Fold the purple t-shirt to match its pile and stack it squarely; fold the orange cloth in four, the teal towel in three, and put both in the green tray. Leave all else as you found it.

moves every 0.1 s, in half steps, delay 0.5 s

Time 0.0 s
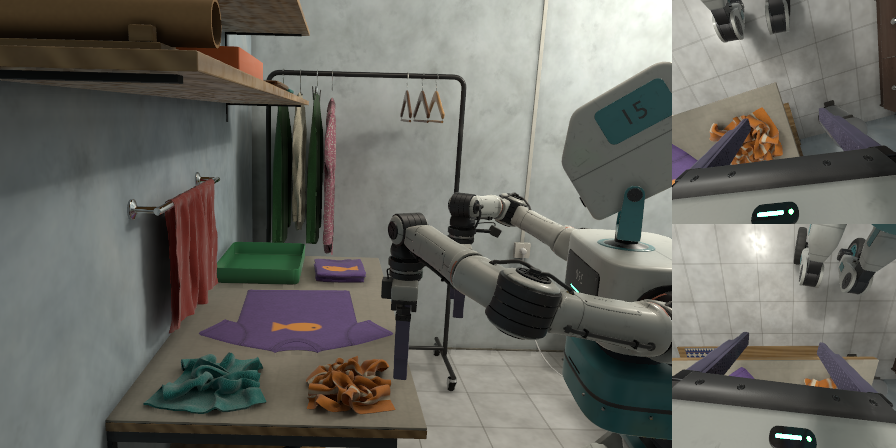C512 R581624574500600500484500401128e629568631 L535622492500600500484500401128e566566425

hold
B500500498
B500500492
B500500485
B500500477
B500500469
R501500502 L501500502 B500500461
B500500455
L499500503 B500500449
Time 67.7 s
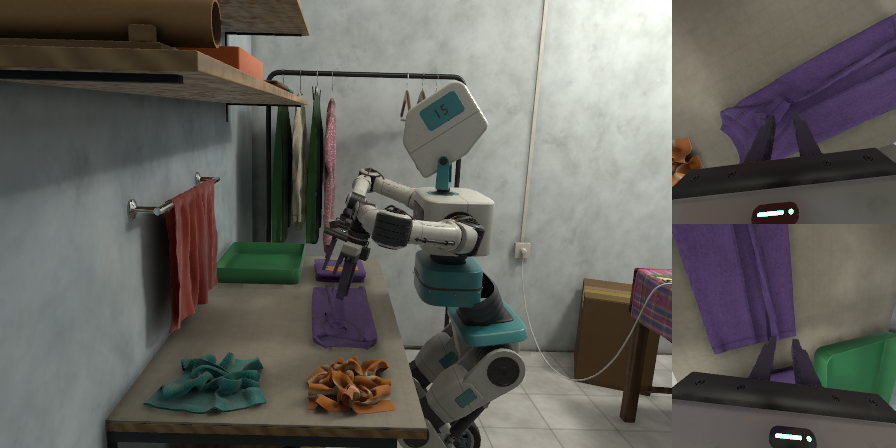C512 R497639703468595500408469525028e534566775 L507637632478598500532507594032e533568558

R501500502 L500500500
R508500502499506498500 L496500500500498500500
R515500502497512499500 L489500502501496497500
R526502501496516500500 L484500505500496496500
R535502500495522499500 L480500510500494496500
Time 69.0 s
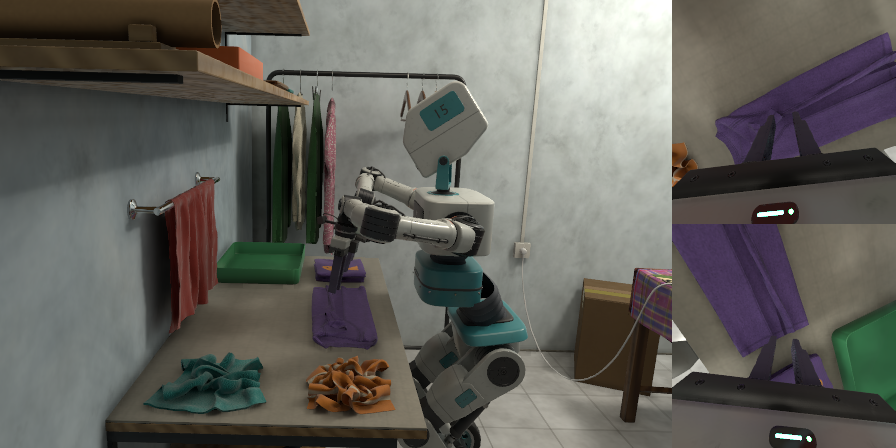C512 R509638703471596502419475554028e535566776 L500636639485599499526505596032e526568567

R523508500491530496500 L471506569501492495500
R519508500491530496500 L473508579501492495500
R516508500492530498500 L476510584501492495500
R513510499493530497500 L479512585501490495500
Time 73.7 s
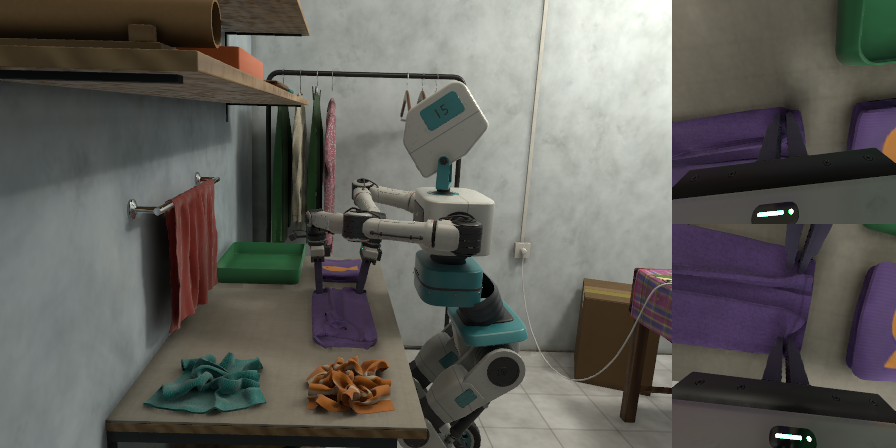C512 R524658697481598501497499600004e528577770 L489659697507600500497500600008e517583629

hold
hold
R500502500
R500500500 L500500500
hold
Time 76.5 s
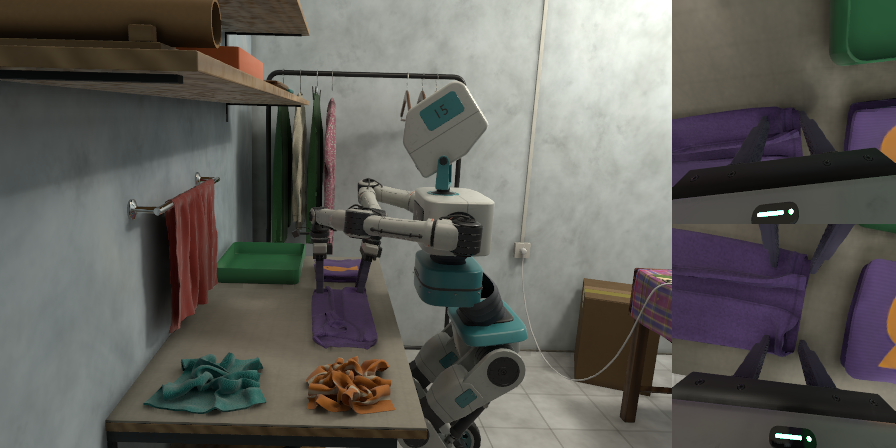C512 R524657701480598493496506600054e536578781 L489657699502600495497505600056e519582635

hold
R500502500 L500504500
R500506500 L500512500
R500510500 L500514500
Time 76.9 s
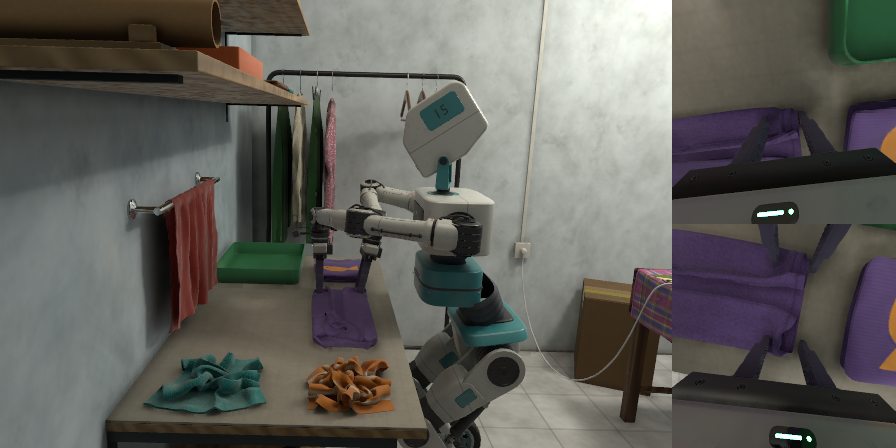C512 R524658702480597491495508600054e538579782 L489657699502600494497506600056e519582635

R497510499 L500512500
L500510500
R498506501
hold
L500508500
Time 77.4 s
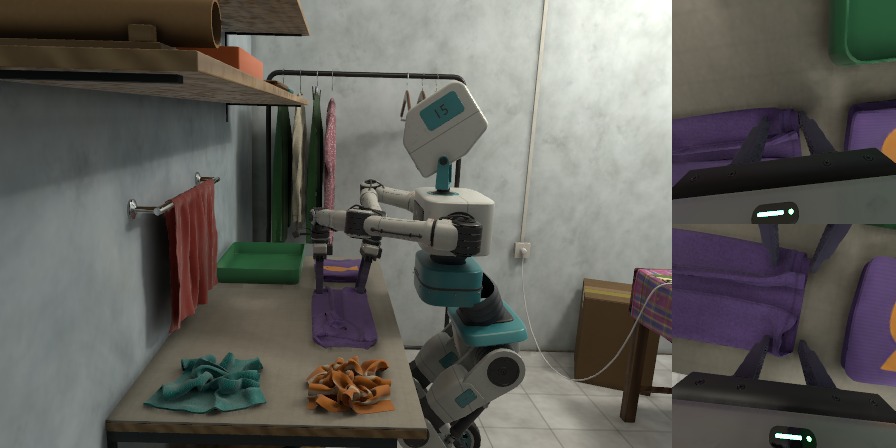C512 R524658702480597491495508600054e537579782 L489659699502600494497506600056e519583636

hold
L500506500
R499504498497500499493 L500506500500500500493
R500504496 L500506496
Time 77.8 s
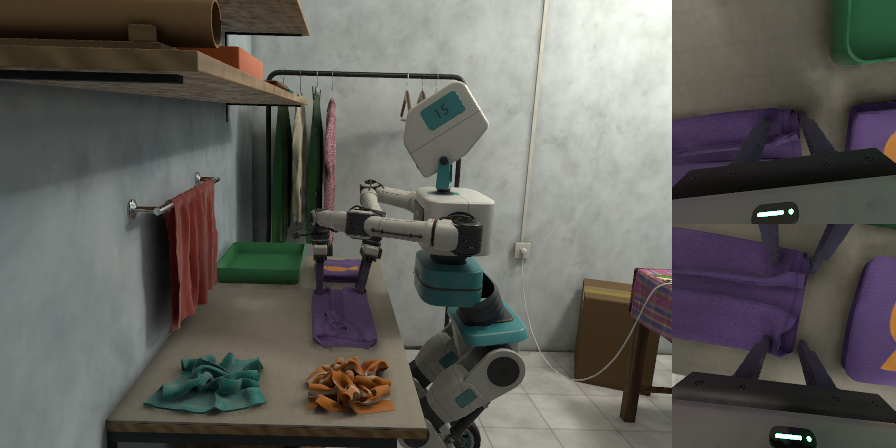C512 R524658702480598492495508600053e537579781 L489659699501600494497506600056e519583635

R499504491498500501486 L500506493500500500490
R500504488 L500506488499500498490
R500502488498500501491 L500506488500500500490
R500504488 L501506490500500500490
R499504491499500498493 L500506488500500500490
R500504488 L500506488499500498490
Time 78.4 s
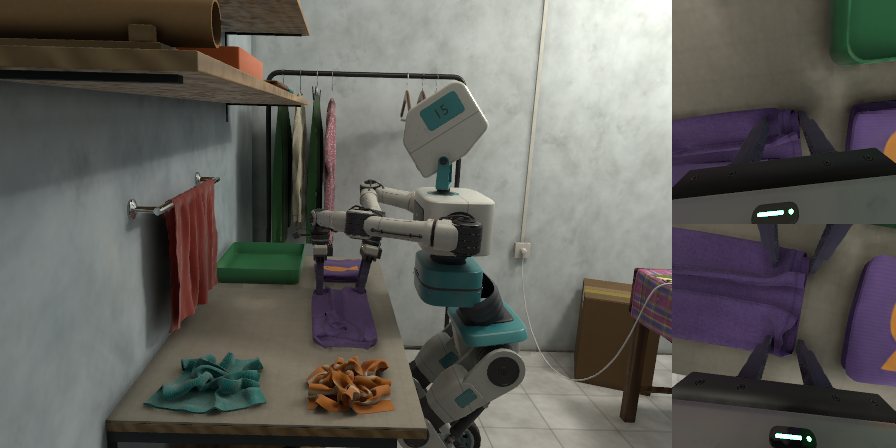C512 R524658701480598491495508600040e537579781 L489659699501600494497506600051e519583635

R499504491500500500493 L499506487
R499504491 L499506491502500499490
R500504493500500500491 L500506488500500500490
R499504491500500500491 L500506488500500500490
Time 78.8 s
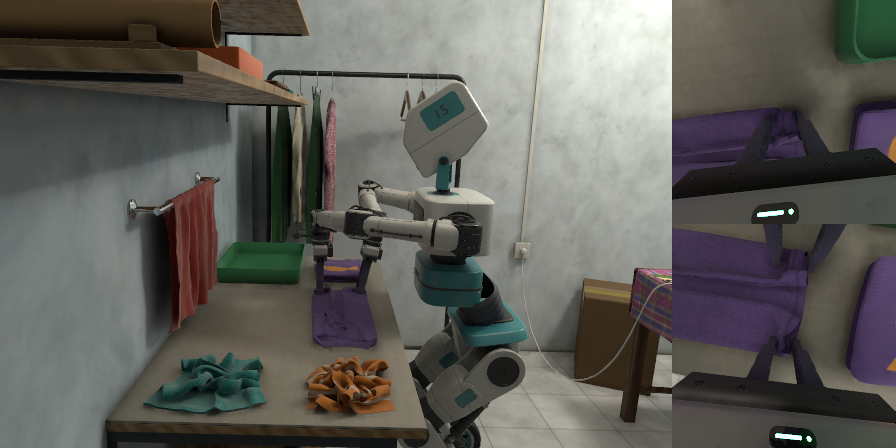C512 R524659699480597491495508600024e535580779 L489659697501600494497506600045e518582633

R499506494 L500506488
L500506493500500500490
L499508498500500500490
L500508500502500499490
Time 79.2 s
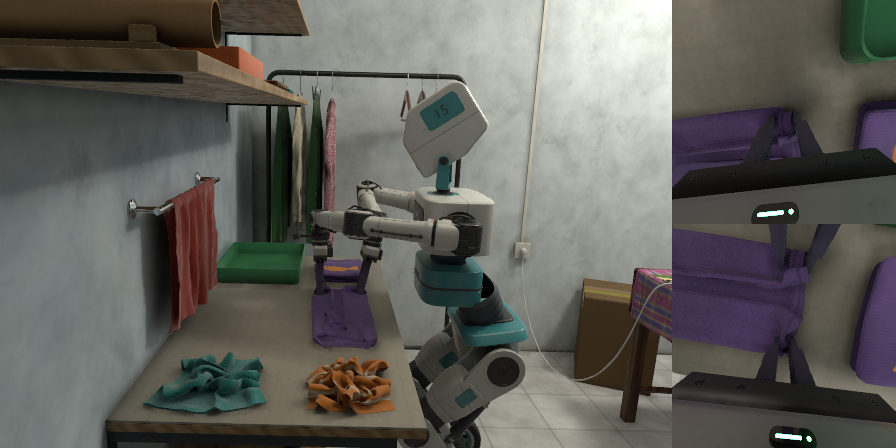C512 R525658697479597490495509600009e533580777 L489659695501600494497506600035e517582631

L499508503502500499492
L499508503502500499493
hold
hold
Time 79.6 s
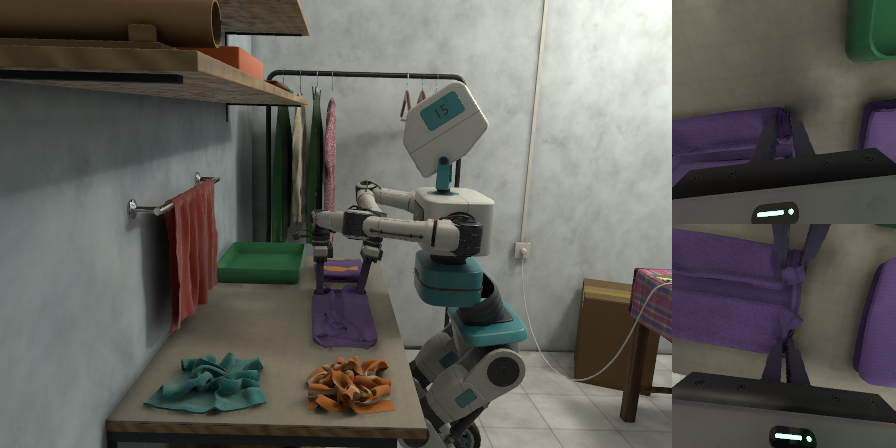C512 R525658696479597491495508600008e532580776 L489659693501600493497507600016e517582629

hold
R500500496 L501502502
R500494496 L500496500503500501500
R499486494497500499500 L501486497504500500500
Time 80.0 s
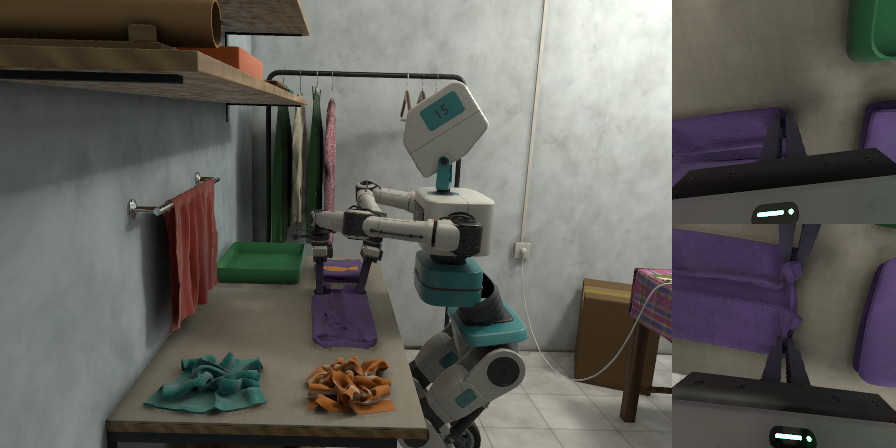C512 R525658696479597491495508600008e532580776 L489659693501600493497507600008e517582629

R500476493 L500476496504500500500
R501470490497498499500 L499470491506500499500
R501466486496498500500 L501466486506500499500
R500462481495500499500 L500462481506498499500
R501458478495500499500 L501458478506500499500
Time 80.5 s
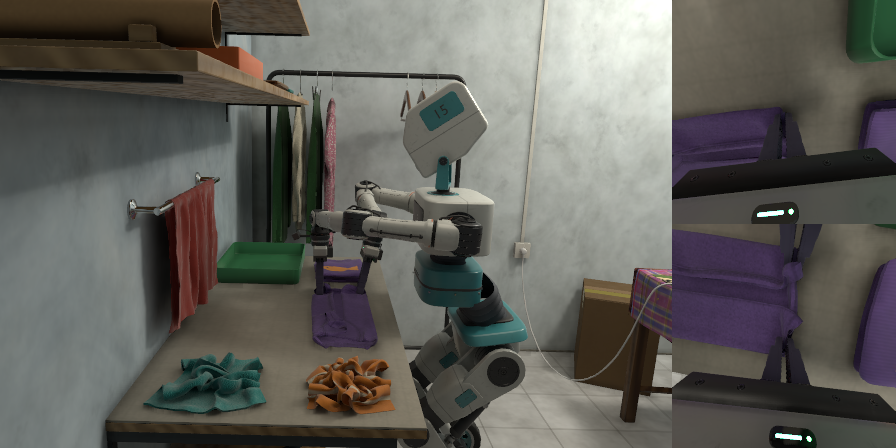C512 R524657695480597490495509599008e532579776 L489658693501600495497505600007e516581627

R501456474495500499500 L501458474508500498500
R500458469495498499500 L501456471509500499500
R500458465495498499500e490470476 L501456467508500498500
R500458461495500499500 L502458461506500499500
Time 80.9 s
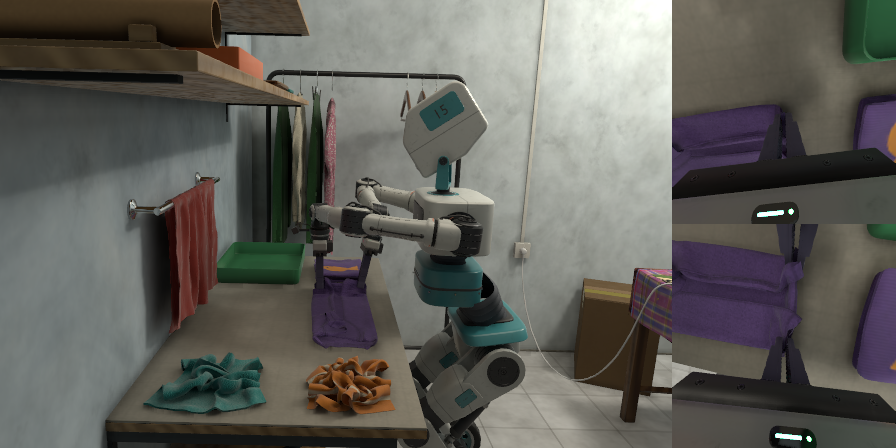C512 R525651693480597487494512599008e533577776 L489651691502600499497502600007e515578623

R501458455495500499500 L501460455506498499500
R501460451495498499500 L502462452508498498500
R501464448495498499500 L502464450508500498500
R502468445494498501500 L501468448508500498500
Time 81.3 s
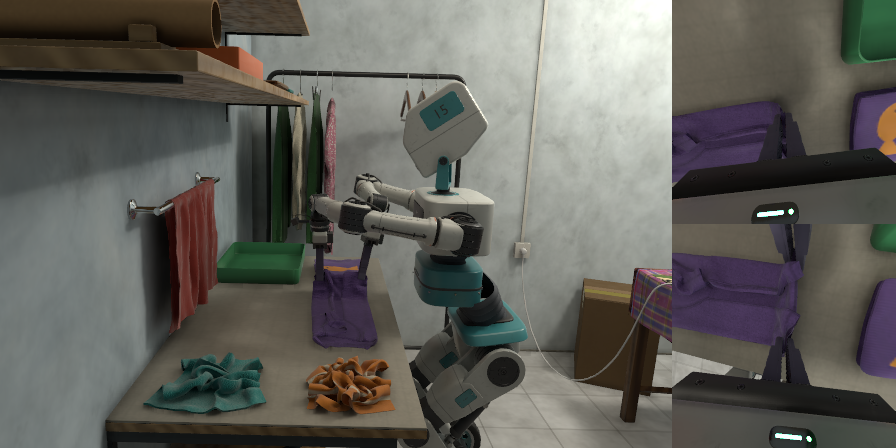C512 R525640686481597483494516599008e531570772 L490641684503600505497495600007e514573610

R503472442494500501500 L501472448508500498500
R502476441495500499500 L501476443506500499500
R501478439495498499500 L502478441506500499500
R502480438493498500500 L503482440508500498500
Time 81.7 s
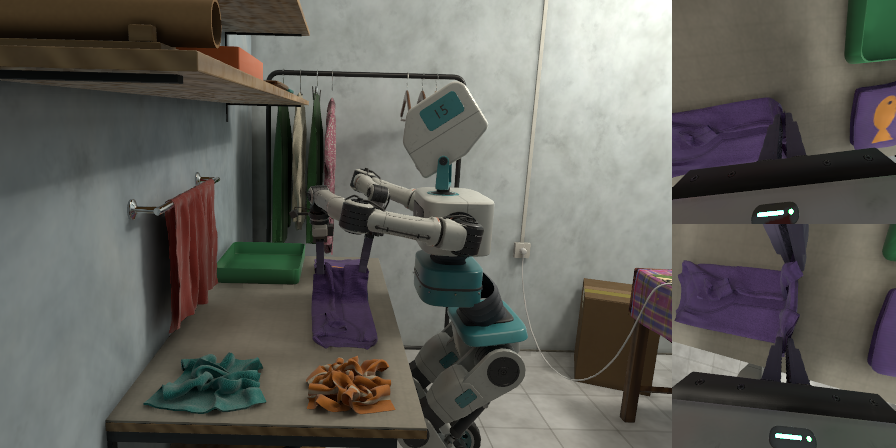C512 R525632677482596480493520598008e528566766 L490633675503599510496490599007e515570600

R503482435493500500500 L502484438508500498500
R502486433495500499500 L501488436508500498500
R502492433495498499500 L501494436506500499500
R503498435493498500500 L502498438506500499500
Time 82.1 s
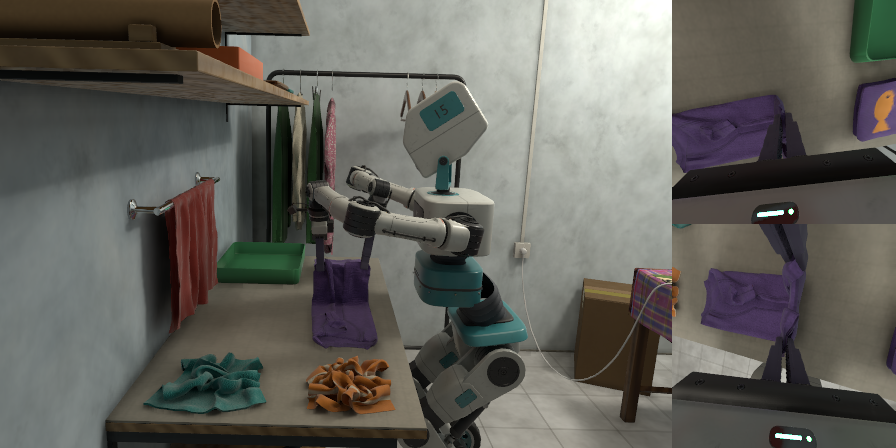C512 R525626663483595475493524597008e523562753 L490626662504599517496483599007e519569583

R501502436493498500500e493498450 L502502438509500499500
R500506434493500500500 L502506438509500499500
R502508433493500500500 L502510438508498498500
R504510437 L502512438506498499500
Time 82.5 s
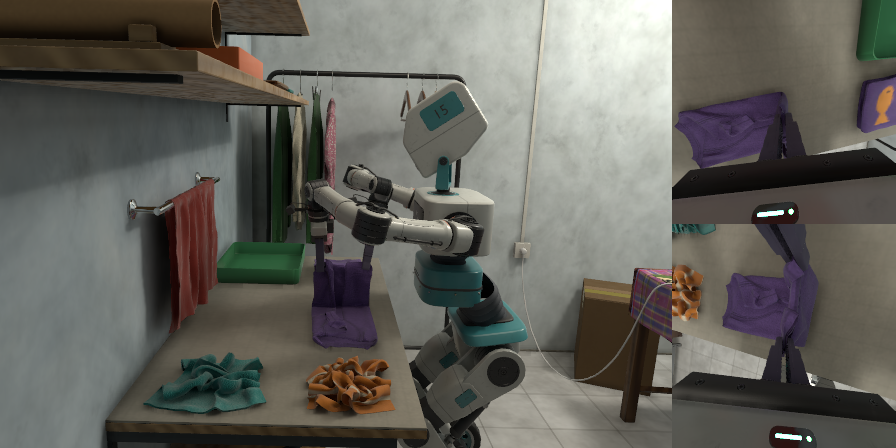C512 R526623648484594472492528596008e520561741 L491624648505597523495478597007e525571569

R501512439495498499500 L502512441506500499500
R502514441493498500500 L501514443508500498500
R501518443493500500500 L500520446508500498500
R502522445493500500500 L503524447506500499500
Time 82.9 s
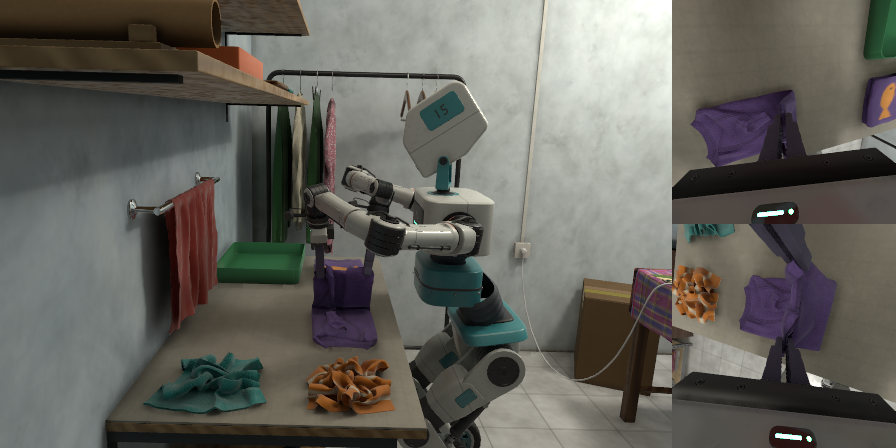C512 R526623636484593468492532595008e519560732 L491624636505596528495472596007e530574559

R503528447493498500500 L502530450506500499500
R502534450493498500500 L502534452507500500500
R502536452 L501536455509500499500
R503538458495500499500 L501538460508500498500
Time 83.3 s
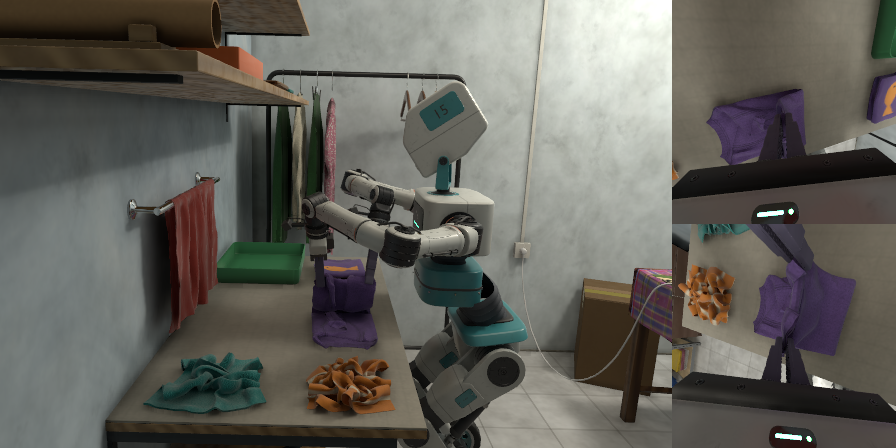C512 R527626623485592464491535593008e518563721 L491627623506594534494466594007e539578549

R502538464493498500500 L500540465506498499500
R500538469493498500500 L500540469507498500500
R501540471493500500500 L502540473507500500500e519506489
R502540476 L500540477506500499500
